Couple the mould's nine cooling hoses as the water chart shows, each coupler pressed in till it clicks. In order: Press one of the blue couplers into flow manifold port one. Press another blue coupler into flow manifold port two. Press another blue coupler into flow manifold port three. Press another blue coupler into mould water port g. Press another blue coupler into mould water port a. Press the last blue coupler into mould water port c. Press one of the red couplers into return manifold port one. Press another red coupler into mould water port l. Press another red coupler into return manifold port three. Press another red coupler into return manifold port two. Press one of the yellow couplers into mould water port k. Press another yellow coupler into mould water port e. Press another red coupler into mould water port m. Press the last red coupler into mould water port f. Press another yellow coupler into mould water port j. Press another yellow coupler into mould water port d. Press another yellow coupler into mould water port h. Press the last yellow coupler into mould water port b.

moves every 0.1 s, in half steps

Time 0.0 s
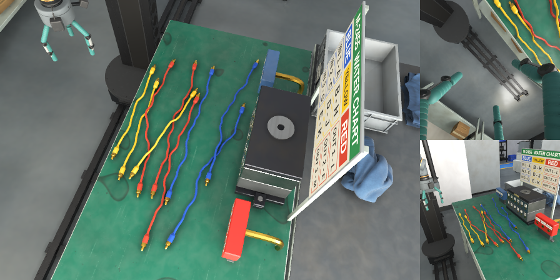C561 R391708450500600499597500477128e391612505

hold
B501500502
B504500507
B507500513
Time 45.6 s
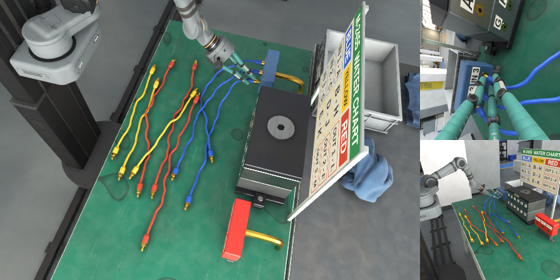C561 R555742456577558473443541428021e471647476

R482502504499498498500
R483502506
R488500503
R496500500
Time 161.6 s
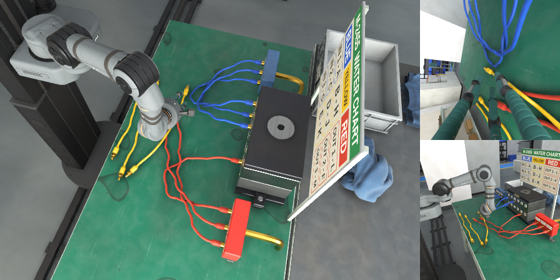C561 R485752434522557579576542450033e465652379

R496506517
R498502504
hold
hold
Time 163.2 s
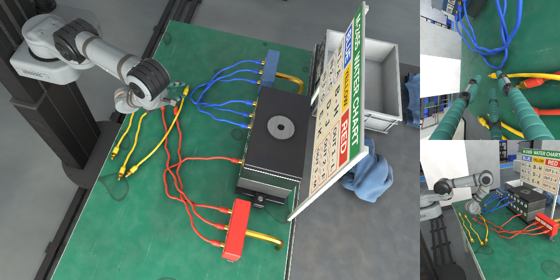C561 R484754446554557562546541421042e471662383

R507504503500508500500e522510554
R503504508500508500500e514508567
R504510518499508498500e515516573
R513518528499508498500e519530575
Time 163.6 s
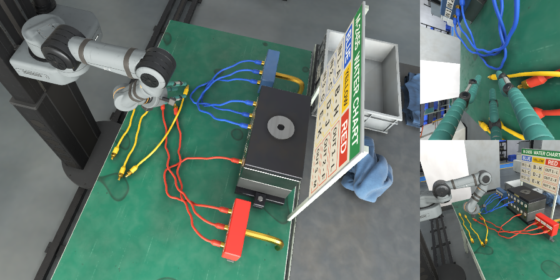C561 R485755448557557559542541419042e475664396

R519528526500506500500e516530563
R519532519500504500500e511528547
R511528510e505524530
R503524505
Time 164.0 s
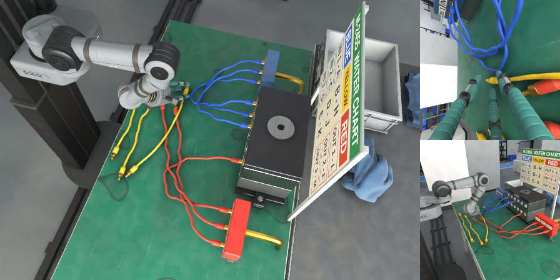C561 R488761453559557557539541418042e477670406

R503518501
R501514502498500501490
R503516501499500503490
R503516501499500503490
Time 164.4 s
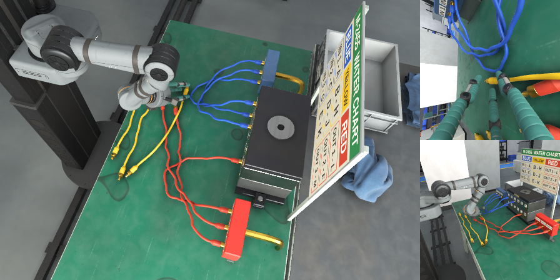C561 R488762453560556558540541418039e477672406

R503514501499500503471
hold
hold
hold
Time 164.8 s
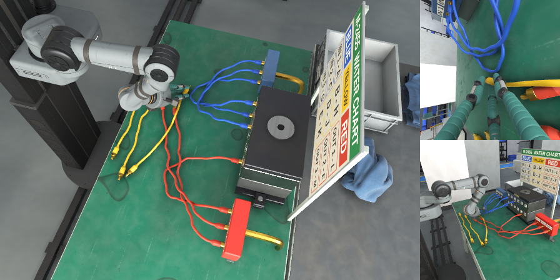C561 R489763452560557557540541418023e477672406

hold
R502506503499500503500
hold
hold
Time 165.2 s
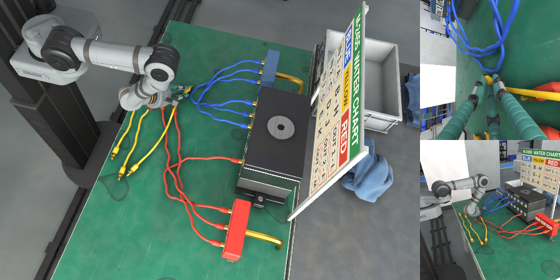C561 R489763452559557557539541418018e477672407

R499504503
hold
R498504501500500500492
hold
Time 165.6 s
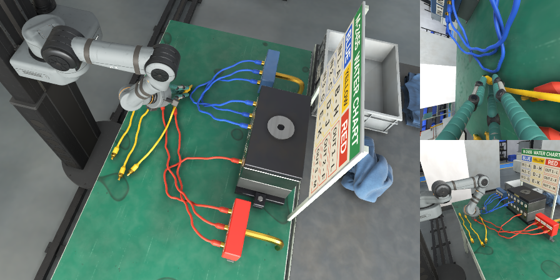C561 R489763453560556557540541418017e477673407

hold
R498504501499500503500
hold
hold
